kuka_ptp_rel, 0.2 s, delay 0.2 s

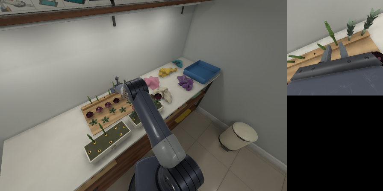R joints -25 71 50 -1 9 1, 766 324 105, 69 31 -65, 42 -91 0, 27. Torso joints 548. Base. Camera 21 145 774, 69 -8 -72, -11 -99 0

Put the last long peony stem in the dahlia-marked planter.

PTP_REL {A1 0.00, A2 3.07, A3 -5.40, A4 0.20, A5 2.33, A6 -0.20}
